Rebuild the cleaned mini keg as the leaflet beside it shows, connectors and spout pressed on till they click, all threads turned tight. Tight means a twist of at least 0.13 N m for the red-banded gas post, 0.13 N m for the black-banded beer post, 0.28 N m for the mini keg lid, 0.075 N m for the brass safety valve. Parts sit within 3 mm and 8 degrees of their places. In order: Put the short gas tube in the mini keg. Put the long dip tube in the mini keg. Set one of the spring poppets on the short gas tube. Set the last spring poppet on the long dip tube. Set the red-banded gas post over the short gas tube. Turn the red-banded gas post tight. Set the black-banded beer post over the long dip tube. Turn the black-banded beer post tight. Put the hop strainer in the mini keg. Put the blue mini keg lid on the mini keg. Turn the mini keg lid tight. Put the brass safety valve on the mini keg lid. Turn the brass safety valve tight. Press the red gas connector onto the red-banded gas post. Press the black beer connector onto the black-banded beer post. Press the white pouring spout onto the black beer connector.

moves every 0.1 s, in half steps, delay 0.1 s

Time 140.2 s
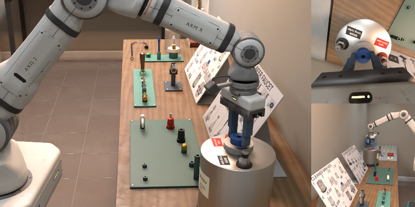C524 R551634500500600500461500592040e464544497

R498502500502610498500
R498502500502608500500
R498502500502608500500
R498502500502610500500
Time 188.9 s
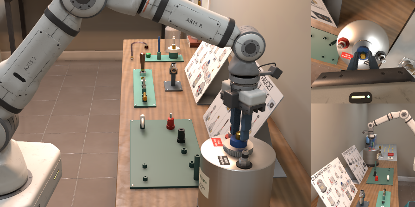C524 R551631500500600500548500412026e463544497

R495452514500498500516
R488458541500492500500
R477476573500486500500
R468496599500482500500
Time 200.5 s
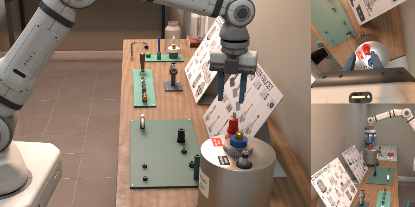C524 R547617524500600500596500472042e458541505

R458554610
R458560610
R458562608
R460566608
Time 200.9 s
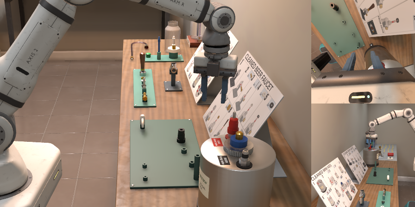C524 R539628546500600500596500471042e456541514

R462570606
R462572604
R462574602
R462576600
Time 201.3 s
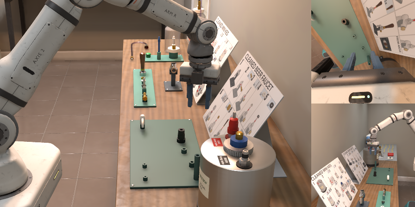C524 R530643568500600499596500471042e457545525

R462580596
R464580591
R471576577
R480568557
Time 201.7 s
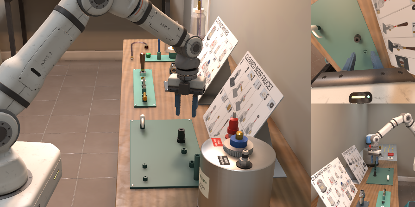C524 R523660588500600499596500471042e459553538

R489548530
R494526512
R498508502
R498502500
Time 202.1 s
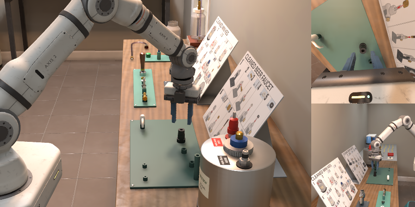C524 R520669594500600499596500471042e461559544

R500500500
hold
R500502500
R500518500
R498538500
R500548500
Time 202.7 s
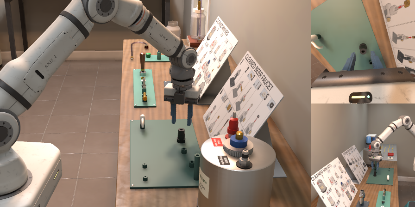C524 R520670594500600500596500471042e461559545

R500548500
R500542500
R498536500
R500520500
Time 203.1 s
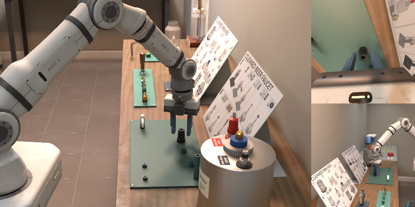C524 R520680594500600500596500471042e464564547

R500506500
hold
R500500500500500500460
R500500500500500500460
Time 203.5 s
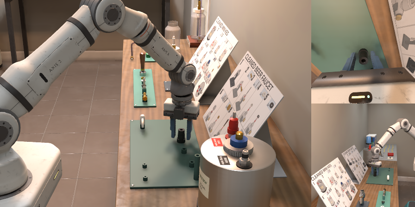C524 R520683594500600500596500471042e465566548

R500500500500500500461
hold
hold
hold
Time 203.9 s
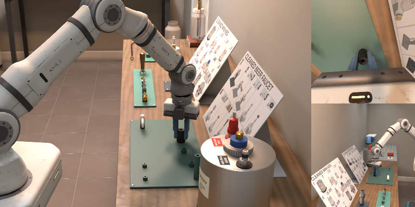C524 R520683594500600500596500471023e465566548

R500498500
R500490500
R500482500
R498476500
R498476500
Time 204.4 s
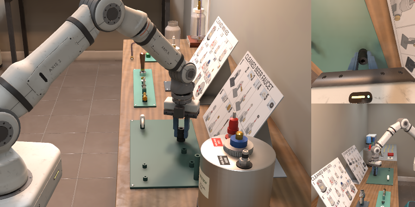C524 R520681594500600500596500471023e465565547

R500482500
hold
hold
hold
